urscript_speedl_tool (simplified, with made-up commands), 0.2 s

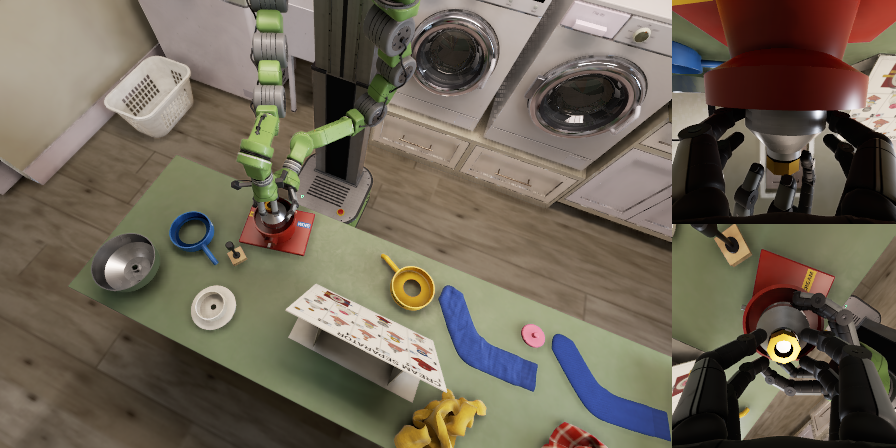R -178 896 493, 0 100 0, -12 0 99, 36, tips 19 -26 147, 18 26 147, -18 26 146, -18 -26 146. L -179 945 493, -36 27 -89, 93 0 -37, 78, tips 18 48 146, 18 -46 146, -18 -57 145, -18 57 145. Base. Camera 1080, 3 90 43, 100 -3 0

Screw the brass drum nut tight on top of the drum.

right: speedl(in_tool([0.000, -0.005, -0.001, 0.04, 0.01, -1.08]), a=5)
right: rq_move(181)
right: set_thumb([0.000, 0.000, 0.000])
right: set_index([0.000, 0.000, 0.000])
right: set_middle([0.000, 0.000, 0.000])
right: set_ring([0.000, 0.000, 0.000])
left: speedl(in_tool([0.000, 0.000, 0.000, 0.00, 0.00, 0.00]), a=5)
left: rq_move(127)
left: set_thumb([0.000, 0.000, 0.000])
left: set_index([0.000, 0.000, 0.000])
left: set_middle([0.000, 0.000, 0.000])
left: set_ring([0.000, 0.000, 0.000])
set_base([0.000, 0.000, 0.00])
